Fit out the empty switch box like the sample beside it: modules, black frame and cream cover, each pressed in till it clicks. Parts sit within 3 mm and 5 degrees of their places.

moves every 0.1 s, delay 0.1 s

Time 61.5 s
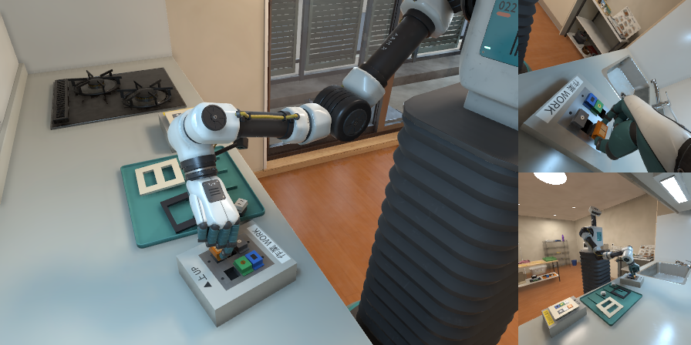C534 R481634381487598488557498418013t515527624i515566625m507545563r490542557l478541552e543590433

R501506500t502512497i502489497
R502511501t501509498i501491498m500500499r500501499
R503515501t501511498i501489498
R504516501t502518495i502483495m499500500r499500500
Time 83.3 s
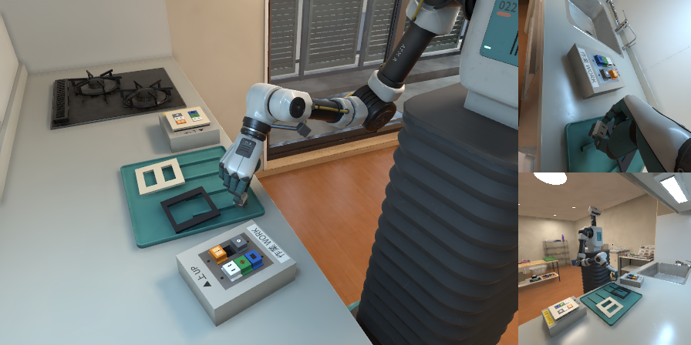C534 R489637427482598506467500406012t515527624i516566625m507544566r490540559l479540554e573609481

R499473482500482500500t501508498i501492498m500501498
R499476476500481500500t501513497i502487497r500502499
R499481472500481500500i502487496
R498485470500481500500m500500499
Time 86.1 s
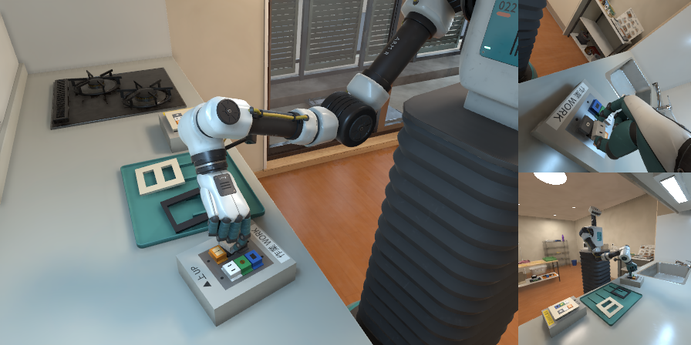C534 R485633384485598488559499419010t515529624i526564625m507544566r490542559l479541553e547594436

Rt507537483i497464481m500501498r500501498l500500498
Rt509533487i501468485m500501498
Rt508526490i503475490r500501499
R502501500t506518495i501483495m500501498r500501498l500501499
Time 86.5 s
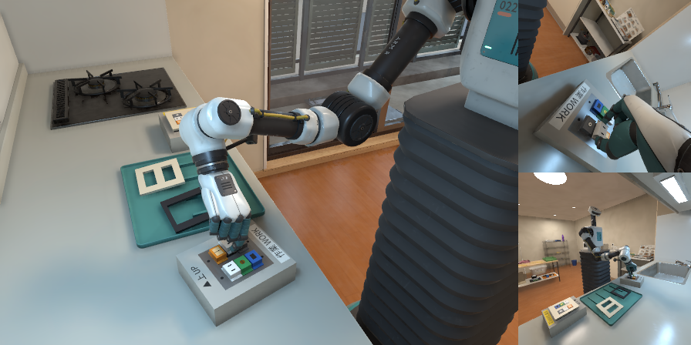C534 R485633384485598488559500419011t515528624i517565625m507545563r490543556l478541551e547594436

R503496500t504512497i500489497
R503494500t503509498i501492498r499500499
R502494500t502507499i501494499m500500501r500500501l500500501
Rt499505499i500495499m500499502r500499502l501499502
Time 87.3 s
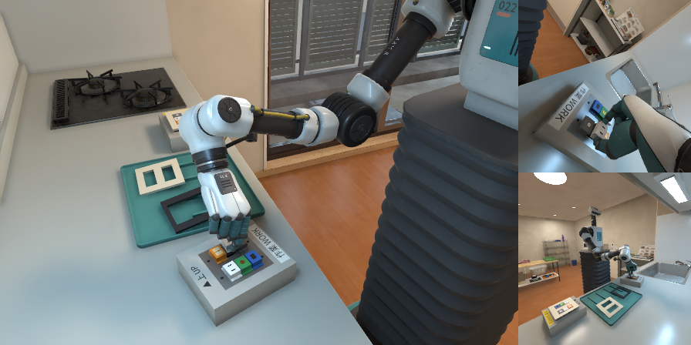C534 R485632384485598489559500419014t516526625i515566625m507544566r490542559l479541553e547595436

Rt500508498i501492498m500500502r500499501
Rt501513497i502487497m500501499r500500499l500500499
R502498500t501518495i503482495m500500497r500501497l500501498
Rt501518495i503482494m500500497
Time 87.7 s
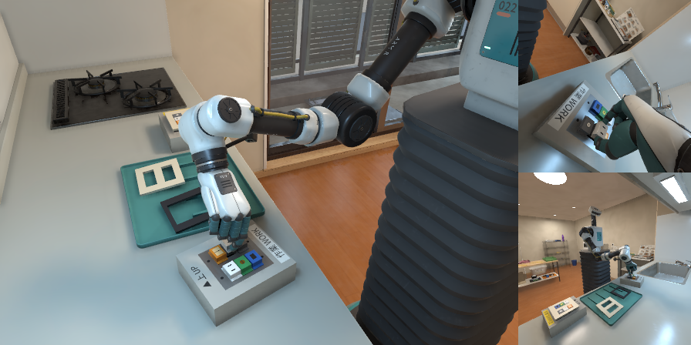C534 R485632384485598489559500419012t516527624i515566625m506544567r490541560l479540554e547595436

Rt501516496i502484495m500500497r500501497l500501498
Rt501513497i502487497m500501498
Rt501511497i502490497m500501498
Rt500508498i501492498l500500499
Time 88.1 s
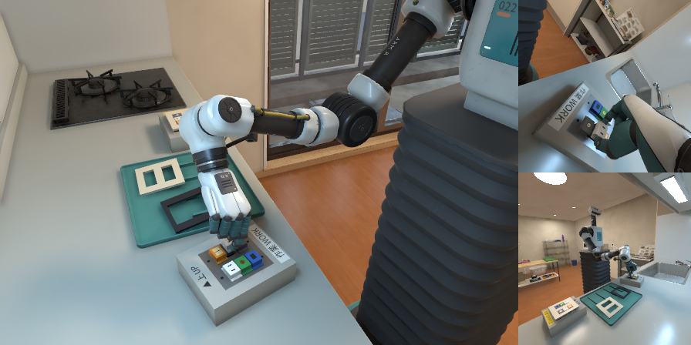C534 R485632384485598489559500419012t515527624i515565625m506544564r490543557l478542552e547595436

Rt500505499i500494499m500500501
R501499500499499500500t500505499i500496499m500500502r500500501l501499501
R501500501499498500500t500504499m500499503r500499503l501499502
R501503501499498500500t500503499m500499504l501499503
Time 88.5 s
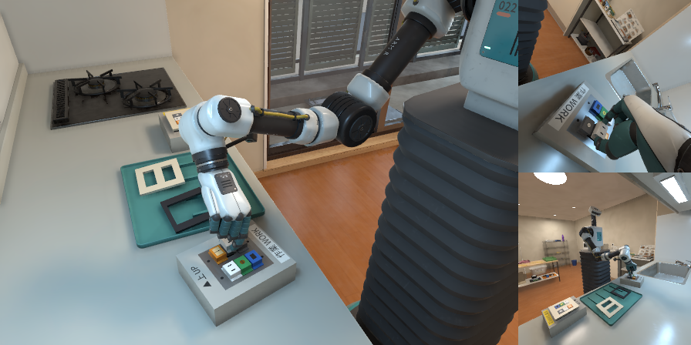C534 R485632385485598488560499420013t515527624i515566626m506544564r490542557l478541552e547595436

R502505500i500496499r500499503l500499503
R502504499t500507499i501493499m500500503
Rt501512497i502489497m500501501
Rt502519495i503482494m500501499r499501499l500501499
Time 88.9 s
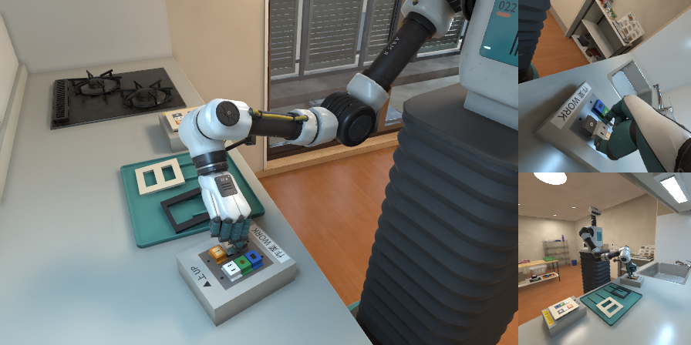C534 R485634385486598487561499421013t515527624i515566625m507543568r490541561l478540555e547595437

Rt502518495m500500497r499500497l501501498
Rt502516496i502485496m500500497r500501497
R501502500i502486496m500500497l500501498
R501506500t502515496r500501498l500501498
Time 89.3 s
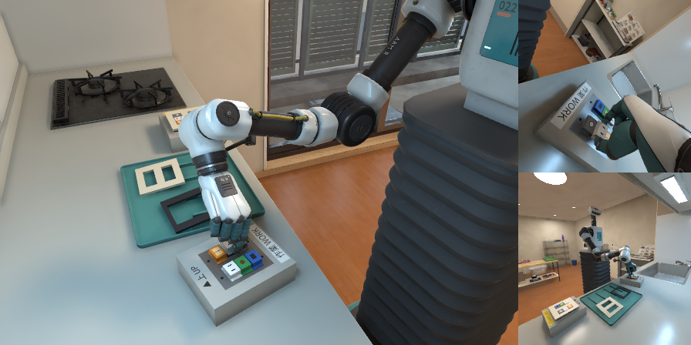C534 R485634385485598487561499421012t515527624i515565625m507544565r490542558l479541553e547595437

R502511501t502513497i502488497m500501498
R503516501t501511498i501490498
R504517502t501509498i501492498r500501499
R504520502t501508498
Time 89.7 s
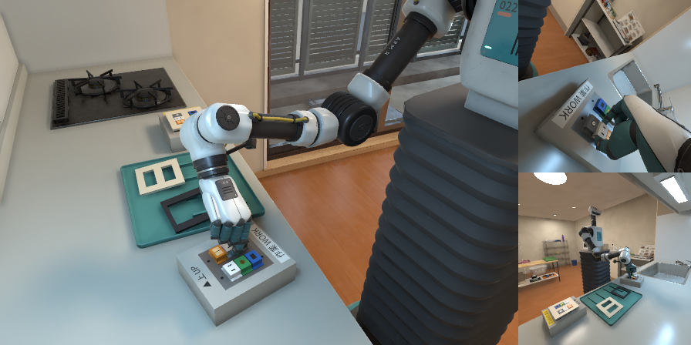C534 R485636385485598487561499421013t514527624i515565625m507545563r490543557l478542551e547595437

R503518502t502507499i501494499m500500501
Rt502509498i501492498r500499501l500500501
R503514501t503516496i503486496m500499502l500499501
R498500498500500500500t504524493i504477492
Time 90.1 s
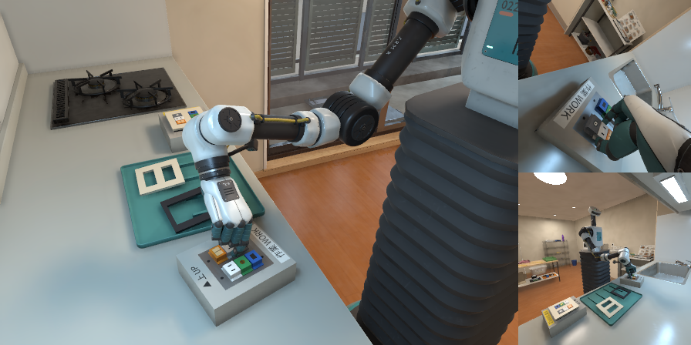C534 R485637385484598486560499420013t514527624i515565625m507545564r490543557l478542552e548595437

Rt504526492i504476491m499500500l501500500
R499501499500500500500t503525492m500501499r500501499
Rl500501499
Rm500500499
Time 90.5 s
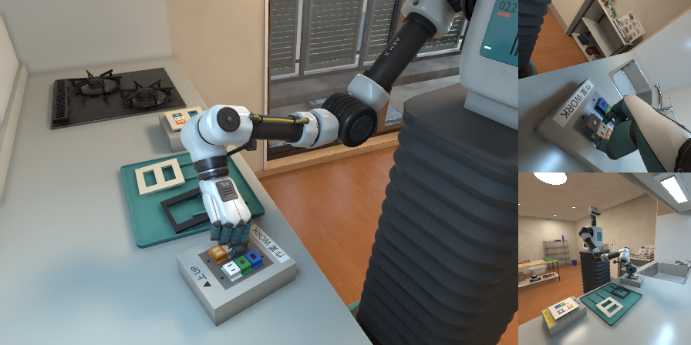C534 R485637385484598486561499420012t515528624i515565625m506545564r490543557l479541552e548595437

R501500499
Rt501518494i503482494m500500499
R501498499501500498500t500515496i502485496
R501497499t500513497i502487497
Rt500511497i502488497
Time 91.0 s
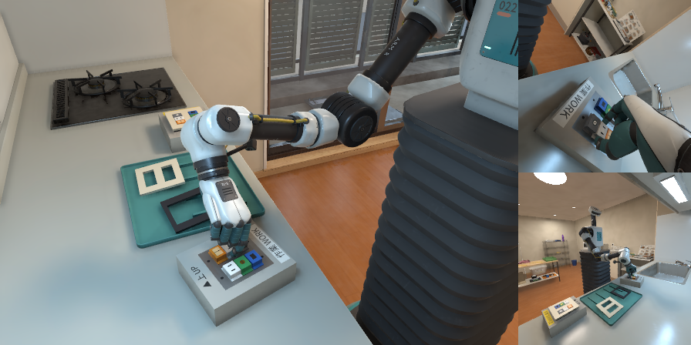C534 R485637385485598487561499420012t515528624i515565625m507545563r490543556l478542551e547595437

Rt500509498i502491498
Rt499507498i501493498
Rt499506499i500494499m500500502r500500501l501499501
Rt499504499i500496499
R501499499t500501500i500499500m500500501r500499500l500501500
Rt500499500i500501500m500500499r500500499l500501499
R501497500t500497500i500503500
R501495500t500495500i501506500
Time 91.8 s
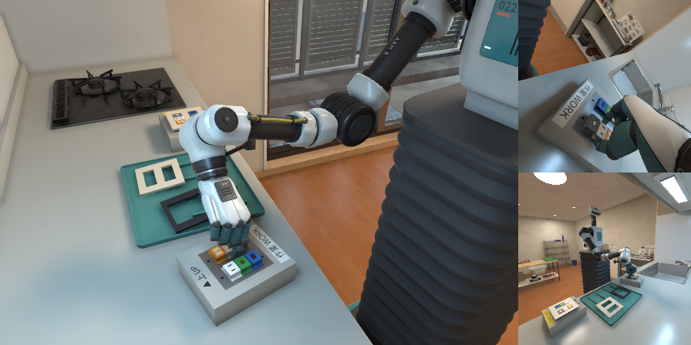C534 R485637384486598487561498420015t515526624i515566626m507545564r490542557l478542551e547595437

R501489500t500494500i500506500m500499505r500500503l500500503
R501484500t500497500m500498507r500499504l501498505
R501481500m500498507r500497505l501497504
R502482500m500500506r500498505l500498504
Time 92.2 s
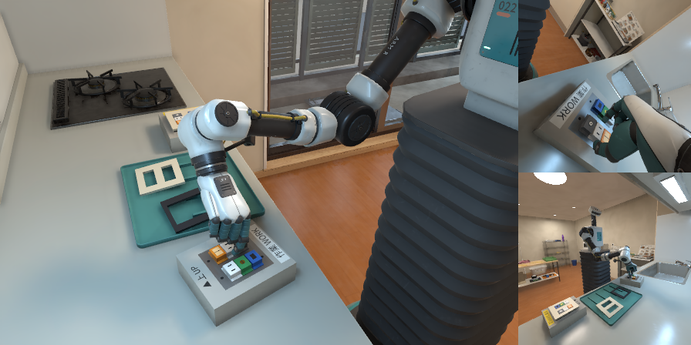C534 R485633384486598487561498420023t515520624i515573626m507543567r490542559l478541554e547594437

R502486500r500499505l500500503
R501491500l500500503
Rm499501501
hold
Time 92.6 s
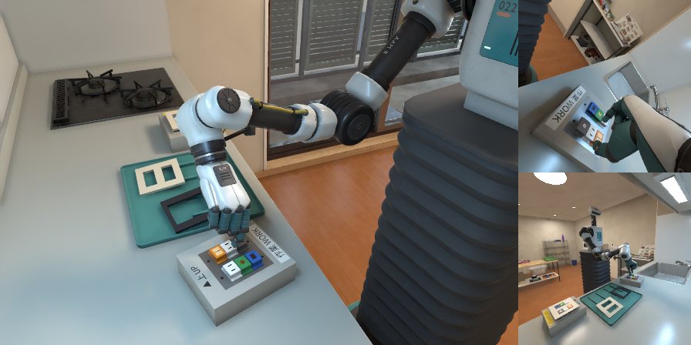C534 R485628384486598487561498420023t515520624i515573626m507543573r491540565l478540558e546594436

Rm500500501
Rr500500501
hold
Rt500498501i500504500m500500502
Rt500484501i500520498m499504512r499500507l500500502
Rt498465496i501539491m497531536r498511531l501499516
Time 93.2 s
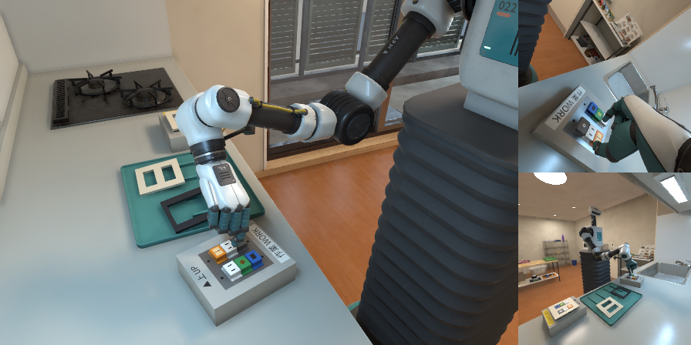C534 R485628384486598487561498420026t514519625i515576626m506543576r490540566l478539559e546594437

Rt499454487i505545485m498560538r496548547l497523542
Rt500460481i506536483m499573520r497584530l492566537
Rt500477486m500559498r499571509l489584505
Rt501491491l491561482
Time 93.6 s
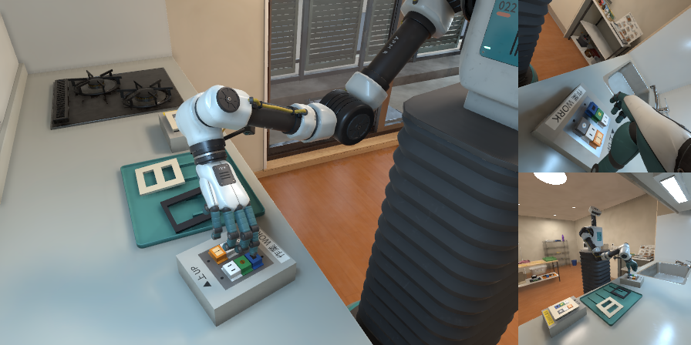C534 R485628385486598487561498420096t514469612i520626610m504610615r487603615l473582607e546594437

Rt501497497m500512495r501517492l500522485
Rt501500499i500499501m500501500r500507497l502505495
R501498500500501500500t501504504i500495504m500495504r500499503l503499501
R501499501500504500500i500495504r500496504l501498503
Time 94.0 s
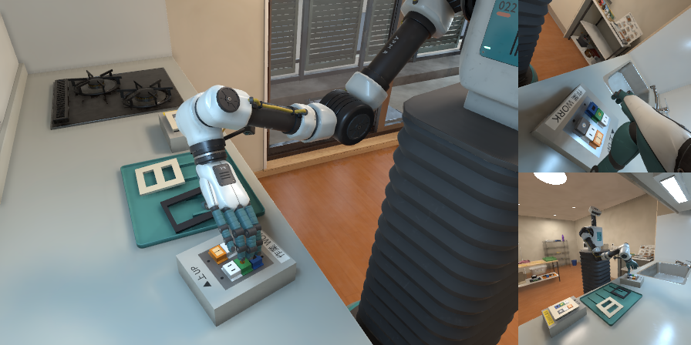C534 R485628384486598487561498420096t515464607i521629607m504629609r487629606l470622587e546594437

R500499504501508500500t500504504i500496504m500495504r500495504l501497503
R498499506501512500500t500504503i500497503m500496504r500497502l501498503
R497499507500516500500t500503503i500496504l501498502
R497500508500519499500t500503502
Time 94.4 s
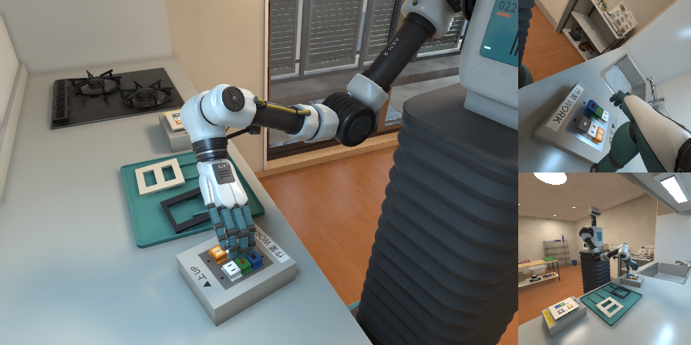C534 R484628386484598490550499413096t515470612i521623612m504623615r487623611l471619590e547596438

R497499508500520499500t500503502i500497502m500498501
R497499508500520500500t500517508i500490504m500494502
R497500508500519500500t500503501i500497501m500498500
R496500509500520500500t500497498i500503499m500502499
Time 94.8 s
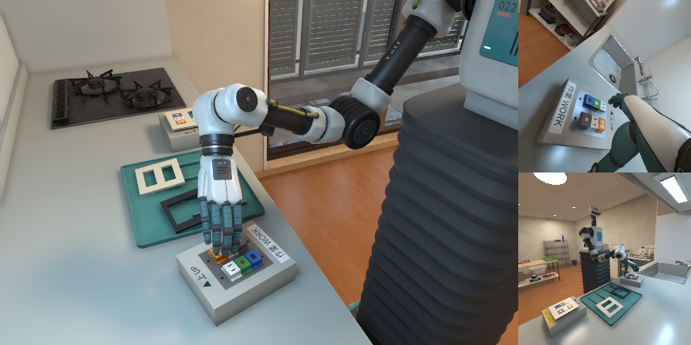C534 R482629390483598494523498403096t515480618i521616617m504618617r487622611l471618591e552600443

R496499509500520500500
R496499509500520500500
R496499508500520500500
R497500508500520499500
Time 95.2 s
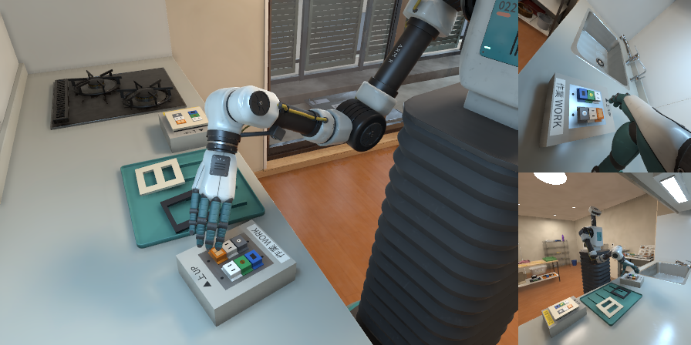C534 R480629394483599499495498400096t515473614i521621615m504621616r487622612l471618591e556603446

R497500508500519500500
R497500509500519500500
R496499509499520500500
R496499509499520500500
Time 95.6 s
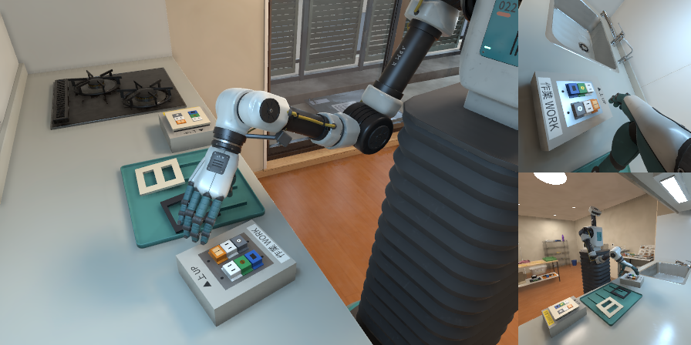C534 R478630398484599503468498405096t515473614i521621615m504621616r487622612l471618591e561606446

R496499509500520500500
R497499508500520500500
R497500508500520500500
R496500509500520500500
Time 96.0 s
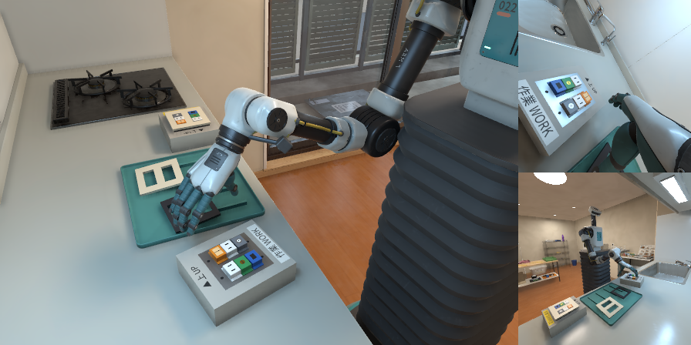C534 R476630402486599506442497419096t515473614i521621615m504621616r487622612l471618591e565607445

R496500509500519500500
R496500509500520500500
R496499509500520500500
R496499509500520500500
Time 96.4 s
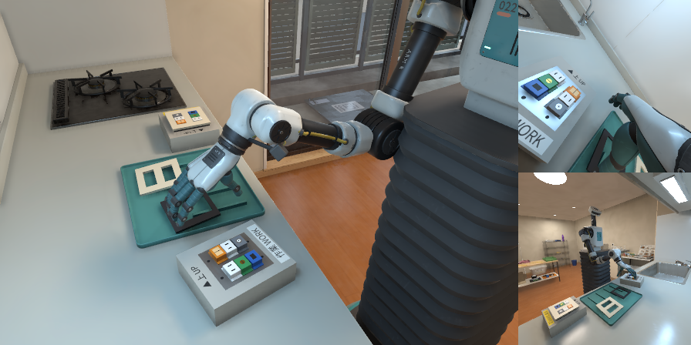C534 R474630406489599509421497438096t515473614i521621615m504621616r487622612l471618591e568608443

R496500508499519500500
R496500508499520500500
R496499509500520500500
R497499509500520500500
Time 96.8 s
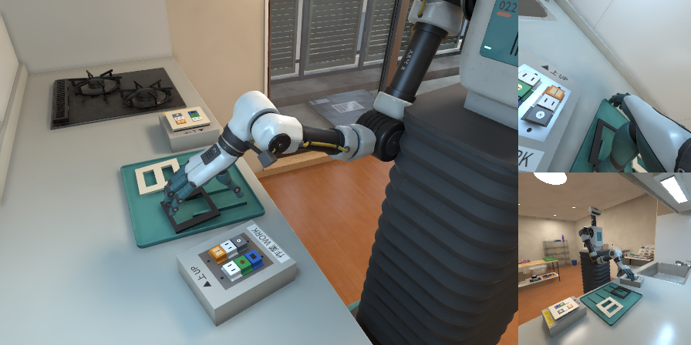C534 R472631410492599511407497463096t515473614i521621615m504621616r487622612l471618591e569607441

R496499509500520501500
R496500509500520501500
R496499509500519500500
R497499509499519500500
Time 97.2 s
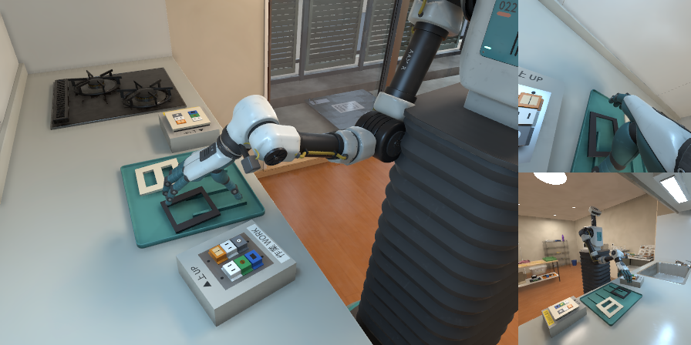C534 R470631414495599512401496491096t515473614i521621615m504621616r487622612l471618591e568607439

R496500509499520500500
R496500509500520501500
R496499509500520501500
R497500509500520500500
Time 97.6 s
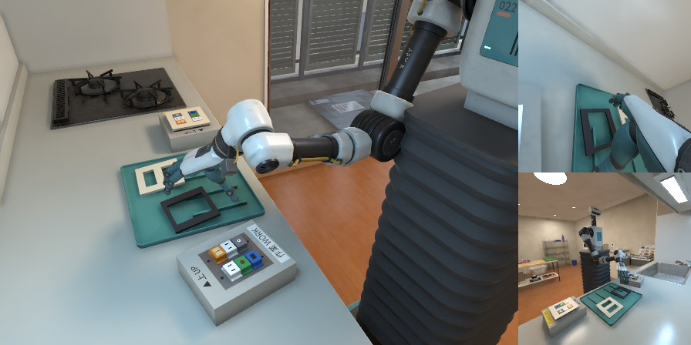C534 R468632418498599512402496519096t515473614i521621615m504621616r487622612l471618591e565605437

R496500509500520500500
R496500509500520501500
R496500509500520501500
R497500509500520501500
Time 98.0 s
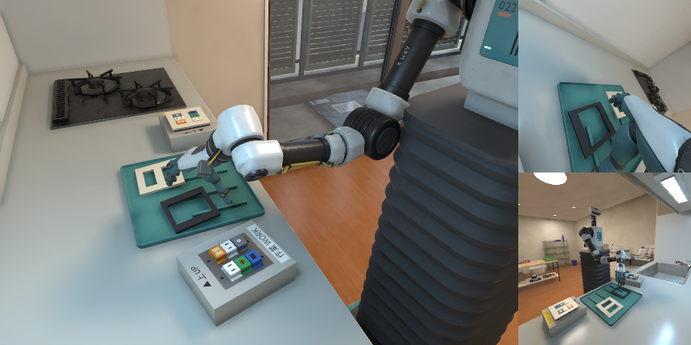C534 R466633422501599511411496546096t515473614i521621615m504621616r487622612l471618591e561603435

R497500509499520501500
R497500509499520501500
R496501509500520500500
R496501509500519500500
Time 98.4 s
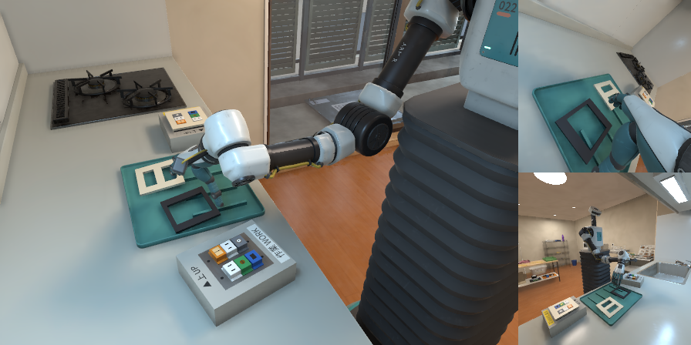C534 R465634425503599510428495569096t515473614i521621615m504621616r487622612l471618591e556599434

R497501508500518500500
R498501507500516501500
R499502506500513501500
R499504505500508500500
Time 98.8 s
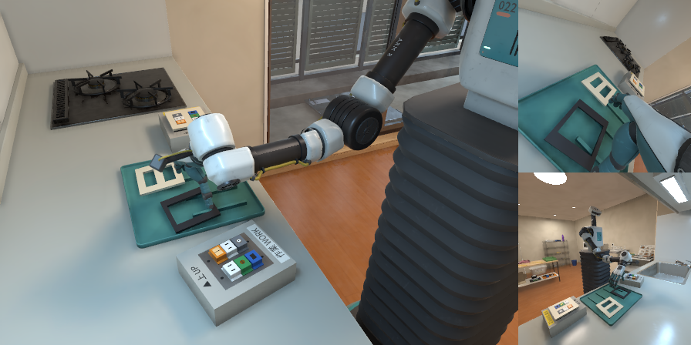C534 R463635429505600509447495585096t515473614i521621615m504621616r487622612l471618591e549595433

R500505503500504500500
R500504501
R501502500
hold
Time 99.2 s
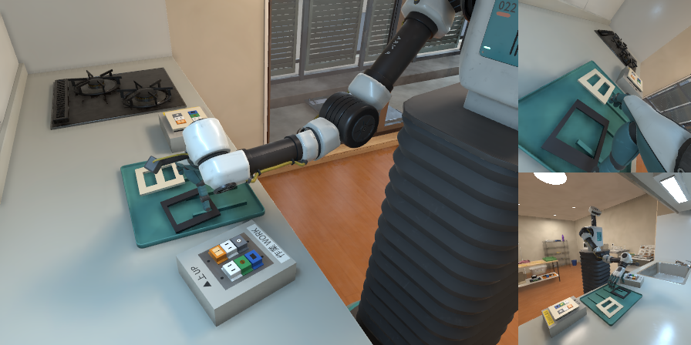C534 R462638430505600508452495588096t515473614i521621615m504621616r487622612l471618591e547593433

hold
hold
R501505498
R500512496
R501518497
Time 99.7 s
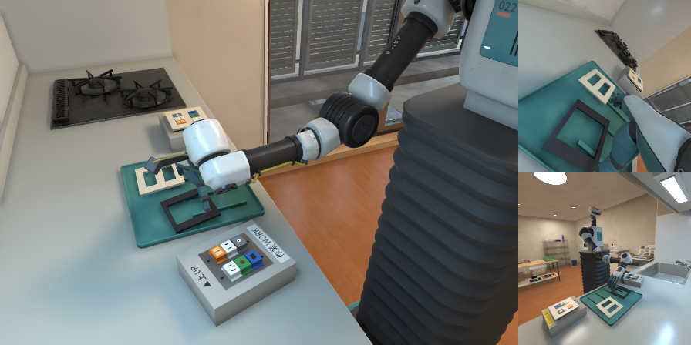C534 R462639430505600508452495588096t515473614i521621615m504621616r487622612l471618591e547593433

R502518499
R503516501
R502511501
R501506501
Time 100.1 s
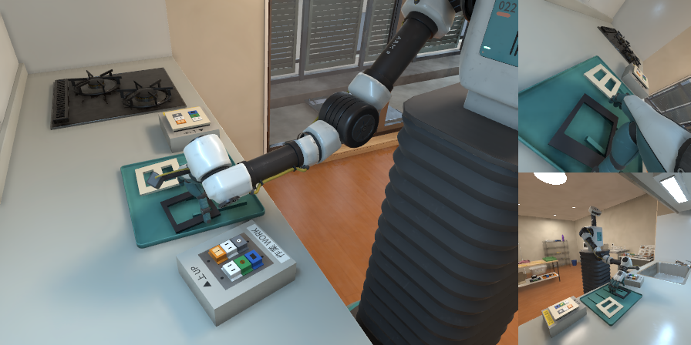C534 R462646429505600508452495588096t515473614i521621615m504621616r487622612l471618591e547593432

R501502500
R501500500
Rt500499500
Rt500507505i500487508m500488508r500488508l500490508
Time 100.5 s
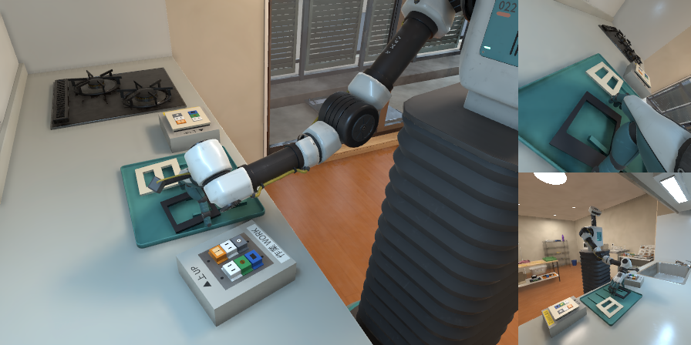C534 R462649429505600508452495588096t515473614i521621615m504621616r487622612l471618591e547593432

Rt500512508i500486509
Ri500486508m500488508r500488508l500490508
Rt501507503i500492503m500489503r500488504l501491507
Rt500515506i500493503m500494502r500495502l500495504
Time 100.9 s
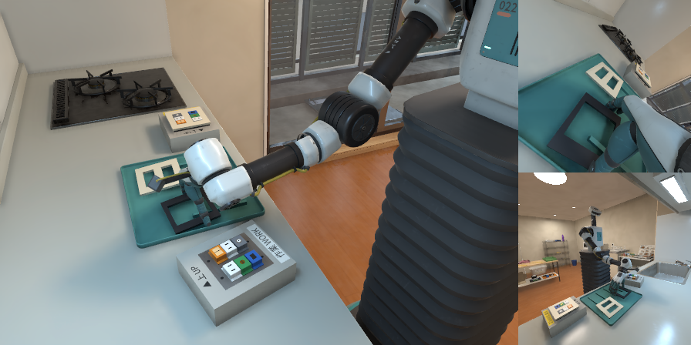C534 R462648429505600507452496588096t515477619i521607624m504609625r487610620l471608600e547593432

Rt501510504i500501500m500495500r500496501l500496502
Rt501514505i501500500m500500501r500497500l500497501
Rt501520507i500495502m500497501r500496500
Rt501528508i500490503m500495501
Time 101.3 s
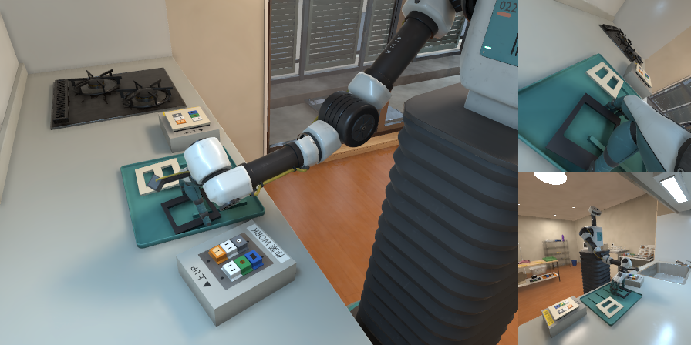C534 R462648429506600507452497588096t514479619i521606624m504605626r487604621l473599605e547592432

Rt501528507m500494500r500496501
R502501501r500495501
Rm500494501
Ri499490503
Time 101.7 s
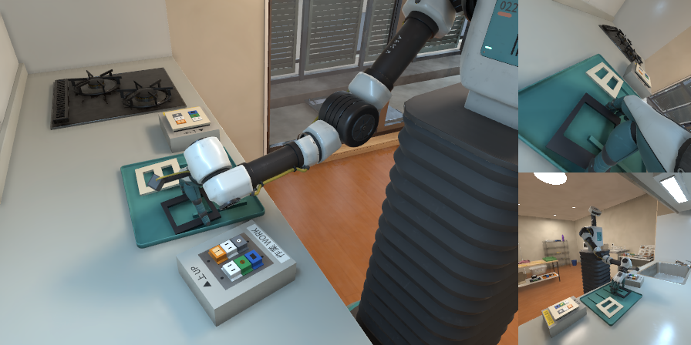C534 R462648429505600507452496588096t515481620i521605624m504604625r487604621l473597606e547592432

Rt501525506
hold
hold
R503497501
R503490501t500522506i500493502m500495500
